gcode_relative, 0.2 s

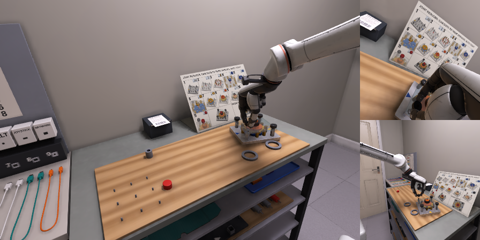R 554 -227 911, 0 0 -100, 87 -49 0, 9, tips 22 46 176, 22 88 178, 9 64 90, -14 60 80, -31 59 73. Base. Camera 187 414 1257, 71 -56 -42, -65 -76 -8

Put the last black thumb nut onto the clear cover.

G91 G1 X0.0 Y-0.8 Z-5.8 A0.0 B0.0 C0.0 S0.0
